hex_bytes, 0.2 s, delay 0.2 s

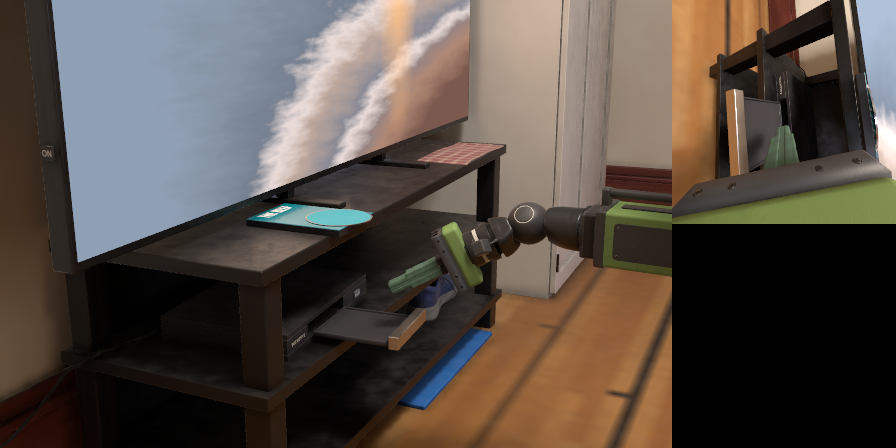R 99 498 1451, -88 46 10, -46 -89 6, 0. Camera 911, 0 25 97, 100 2 0

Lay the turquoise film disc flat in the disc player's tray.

81599979C64F88C7D7C82
